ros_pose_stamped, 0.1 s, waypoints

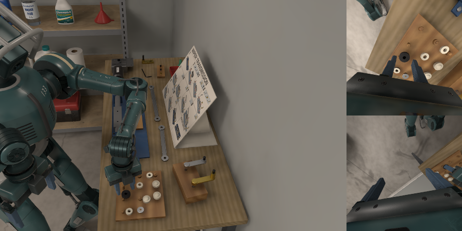R 339 -261 257, -1 0 -100, 0 100 0, 110. L 448 -15 63, -1 0 -100, 65 76 0, 41. Base. Camera 795 -545 928, -25 72 -65, 93 36 4
right_pose: {position: {x: 0.3391, y: -0.2607, z: 0.2573}, orientation: {x: 0.000, y: -1.000, z: 0.002, w: 0.003}}
right_gripper: {position: 0.1100}
left_pose: {position: {x: 0.4484, y: -0.0147, z: 0.0634}, orientation: {x: -0.346, y: -0.938, z: 0.000, w: 0.003}}
left_gripper: {position: 0.0409}
base: {forward: 0.0000, left: 0.0000, turn_left: 0.000}

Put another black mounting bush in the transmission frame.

right_pose: {position: {x: 0.3390, y: -0.2606, z: 0.2573}, orientation: {x: -0.001, y: -1.000, z: 0.000, w: 0.000}}
left_pose: {position: {x: 0.4481, y: -0.0138, z: 0.0638}, orientation: {x: -0.347, y: -0.938, z: 0.001, w: 0.002}}
base: {forward: -0.0001, left: -0.0001, turn_left: 0.000}
